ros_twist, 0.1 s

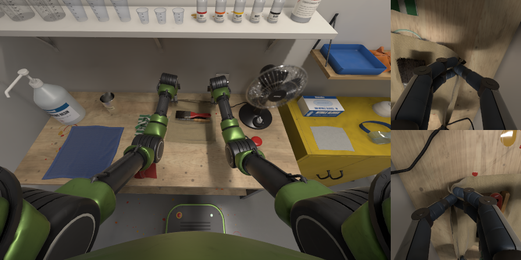R 754 -114 970, 8 -1 -100, -100 4 -8, 0, tips 0 -6 145, 12 3 147, -12 2 146. L 769 130 971, 7 1 -100, 100 3 7, 0, tips 0 5 145, 12 -5 146, -12 -6 147. Base. Head 0 58. Camera 105 0 1677, 53 0 -85, 0 -100 0

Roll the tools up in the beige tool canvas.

right_twist: {linear: {x: -0.047, y: 0.000, z: 0.028}, angular: {x: -0.01, y: -0.22, z: 0.02}}
right_gripper: {position: 0.000}
right_thumb: {thumb_x: 0.000, thumb_y: 0.000, thumb_z: 0.000}
right_index: {index_x: 0.000, index_y: 0.000, index_z: 0.000}
right_middle: {middle_x: 0.000, middle_y: 0.000, middle_z: 0.000}
left_twist: {linear: {x: -0.051, y: 0.000, z: 0.041}, angular: {x: 0.00, y: -0.21, z: -0.02}}
left_gripper: {position: 0.000}
left_thumb: {thumb_x: 0.000, thumb_y: 0.000, thumb_z: 0.000}
left_index: {index_x: 0.000, index_y: 0.000, index_z: 0.000}
left_middle: {middle_x: 0.000, middle_y: 0.000, middle_z: 0.000}
cmd_vel: {linear: {x: 0.000, y: 0.000}, angular: {z: 0.00}}
head: {pan: 0.00, tilt: 0.00}
